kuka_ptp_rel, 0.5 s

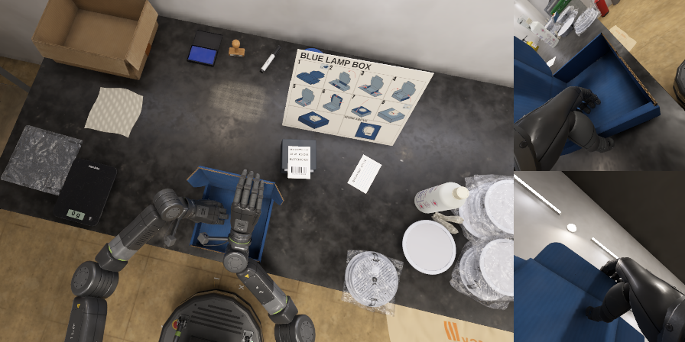R joints 61 12 -50 87 -63 -48 86, 701 -43 290, 100 0 -10, 10 0 100, 65, tips 15 8 124, 21 89 125, 4 87 125, -13 88 122, -27 91 109. L joints 75 21 -57 65 84 -80 -49, 590 74 20, 1 7 -100, -10 99 7, 74, tips 15 -3 124, 20 -92 125, 3 -92 125, -12 -85 122, -27 -86 109. Torso joints 205. Base. Camera 543 -104 1113, 22 5 -97, 22 -98 0

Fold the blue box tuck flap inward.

R: PTP_REL {A1 -3.75, A2 1.23, A3 -1.60, A4 1.81, A5 -8.56, A6 -2.02, A7 5.95}
R: GRIP(64.6)
R: SET_thumb({thumb_x -0.4, thumb_y -1.0, thumb_z 0.0})
R: SET_index({index_x 0.2, index_y -3.2, index_z 0.3})
R: SET_ring({ring_x 1.1, ring_y -0.4, ring_z -0.1})
R: SET_little({little_x -0.1, little_y -1.6, little_z 0.9})
L: PTP_REL {A1 0.05, A2 -0.05, A3 0.00, A4 -0.14, A5 0.01, A6 -0.02, A7 -0.07}
L: GRIP(70.5)
